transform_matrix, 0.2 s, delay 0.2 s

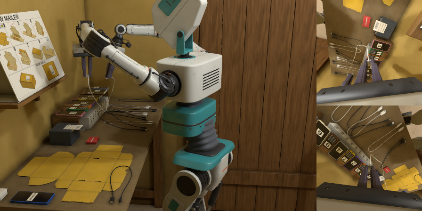R 564 -27 269, 12 32 -94, -94 35 0, 11. L 529 170 322, 32 -26 -91, 62 79 0, 15. Base. Camera -717 1406 703, 53 -79 -31, -83 -55 -2
right matrix: -0.328 -0.937 0.116 0.564 -0.880 0.348 0.322 -0.027 -0.342 0.004 -0.940 0.269; gripper: 0.011
left matrix: -0.717 0.618 0.322 0.529 0.563 0.786 -0.257 0.170 -0.412 -0.003 -0.911 0.322; gripper: 0.015
base: 0.000 0.000 0.000

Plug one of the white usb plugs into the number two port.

right matrix: -0.715 -0.648 0.262 0.582 -0.608 0.762 0.224 -0.019 -0.344 0.001 -0.939 0.192; gripper: 0.000
left matrix: -0.901 0.121 0.417 0.594 0.109 0.993 -0.051 0.212 -0.420 0.000 -0.907 0.292; gripper: 0.000
